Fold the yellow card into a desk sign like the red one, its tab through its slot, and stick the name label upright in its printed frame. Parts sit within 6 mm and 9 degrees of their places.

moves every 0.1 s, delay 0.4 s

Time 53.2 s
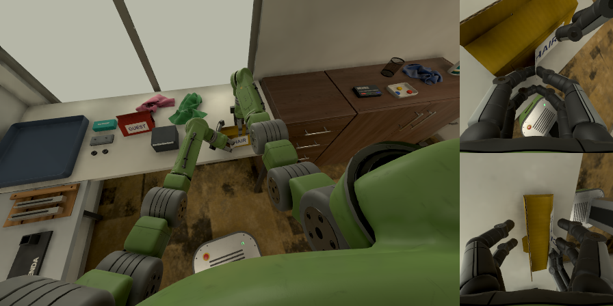C559 R515670390504598483519482403070t518457647i518543646m482543647r482457646e529602325 L500678368549584523579469447000t518505646i518494647m482496646r482506646e458617277 E482558

R501508494t500501500i500497500m500498500r500502500
Rt500506499i500491499m500491499r500510499
R500501498t500504500i500497500m500496500r500504500
Rt500505500i500495500m500495500r500505500
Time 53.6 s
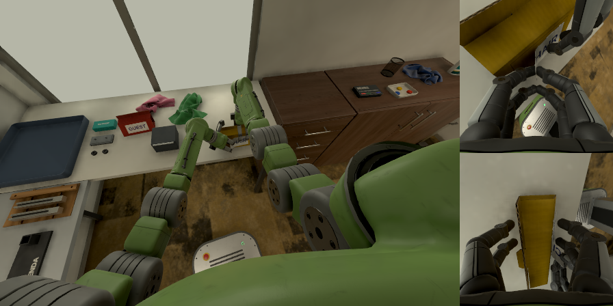C559 R516678388504598483519482403067t518458647i518541646m482541647r482458646e530606324 L500678368549584523579469447000t518505646i518494647m482496646r482506646e458617277 E482558

Rt500502500i500495500m500495500r500505500
Rt500507499i500487498m500486498r500513498
Rt500513497i500479495m500479495r500520495 Lt500491496i500516492m500514493r500487494
Rt500514497i500479495m500478495r500521495 Lt500497499i500506498m500505498r500495498
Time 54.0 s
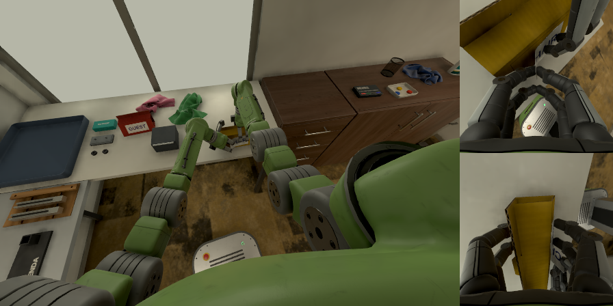C559 R516680387504598483519482403056t518463647i518536646m482537646r482464646e530608322 L500678368549584523579469447000t518505646i518494647m482496646r482506646e458617277 E482558

Lt500501500i500499500m500499500r500501500
Lt500501500i500499500m500499500r500501500
Lt500502500i500498500m500498500r500501500
Lt500502500i500498500m500498500r500502500
